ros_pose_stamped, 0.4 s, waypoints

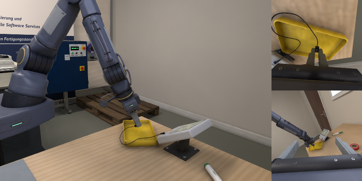R 385 -64 311, 49 87 -7, 81 -49 -34, 110. L 464 394 42, 24 35 -91, -82 57 0, 10. Camera 893 -183 374, -59 76 -26, 79 62 3
right_pose: {position: {x: 0.3850, y: -0.0644, z: 0.3114}, orientation: {x: -0.687, y: -0.254, z: -0.521, w: 0.439}}
right_gripper: {position: 0.1100}
left_pose: {position: {x: 0.4638, y: 0.3936, z: 0.0422}, orientation: {x: -0.453, y: 0.865, z: 0.100, w: 0.191}}
left_gripper: {position: 0.0098}

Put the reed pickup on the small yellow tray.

right_pose: {position: {x: 0.3847, y: -0.0642, z: 0.3114}, orientation: {x: -0.686, y: -0.254, z: -0.521, w: 0.439}}
left_pose: {position: {x: 0.4650, y: 0.3985, z: 0.0381}, orientation: {x: -0.454, y: 0.864, z: 0.100, w: 0.192}}
left_gripper: {position: 0.0000}
